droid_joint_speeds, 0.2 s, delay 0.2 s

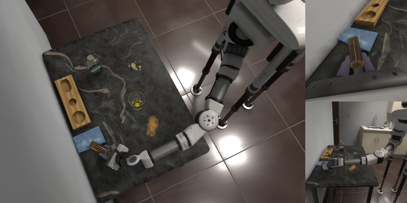R joints -39 75 83 47 57 58 70, 979 28 772, 39 -69 -61, -87 -49 0, 35. Torso joints 559. Base. Camera 926 329 2102, -20 -27 -94, -84 55 2

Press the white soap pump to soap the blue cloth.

[0.03, 0.36, 0.24, 0.06, 0.17, 0.28, -0.36, 0.77, 0.000, 0.000, 0.000, 0.00]
